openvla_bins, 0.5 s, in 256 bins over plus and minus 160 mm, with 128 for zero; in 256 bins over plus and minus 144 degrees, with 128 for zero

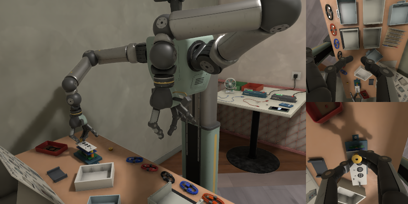R -397 207 1225, 6 95 31, 71 -26 65, 16, tips 0 -17 144, 23 11 144, 0 16 146, -23 85 143. L 39 93 686, 5 95 29, -79 21 -57, 18, tips 0 18 145, 23 -103 129, 0 -17 147, -23 -103 129. Base. Camera 645, -5 -95 -30

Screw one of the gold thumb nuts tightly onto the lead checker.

122 128 127 131 180 145 1 128 128 128 128 128 128 128 128 128 128 128 128 128 128 128 128 128 128 37 128 128 128 128 128 128 128 128 128 128 128 128 128 128 128
